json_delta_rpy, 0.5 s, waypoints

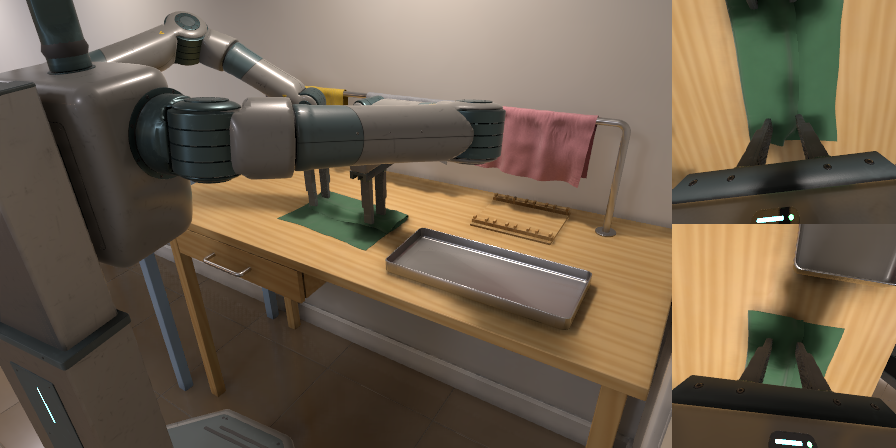R 564 -261 835, 0 0 -100, -99 13 0, 44. L 600 -77 834, 1 0 -100, -99 13 -1, 44. Base. Camera -428 -751 1419, 75 46 -48, 48 -87 -8

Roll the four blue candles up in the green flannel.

{"right": {"position": {"x": -29.3, "y": 4.9, "z": -0.2}, "rotation": {"roll": 0.0, "pitch": 0.1, "yaw": 0.0}}, "left": {"position": {"x": -29.5, "y": 5.7, "z": -0.6}, "rotation": {"roll": 0.0, "pitch": 0.3, "yaw": 0.0}}, "base": {"forward": 0.1, "left": 0.0, "turn_left": 0.0}}
